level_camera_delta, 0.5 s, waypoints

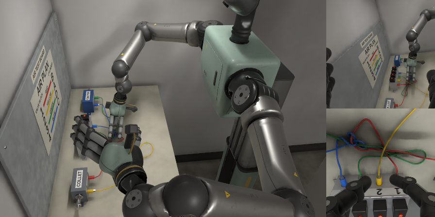R -206 923 995, -27 96 -8, 21 -2 -98, 24, tips 0 -22 145, 23 101 130, 0 20 147, -23 103 129. L -109 455 469, -42 10 90, 87 34 36, 126, tips 0 76 145, 23 -74 147, 0 -74 147, -23 -74 147. Base. Camera 1939, 3 63 78, 100 -5 0

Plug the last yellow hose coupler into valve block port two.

R524490502502500500499t500500500i500501499m500500500r500500500 L499500500500500500500 B500500500
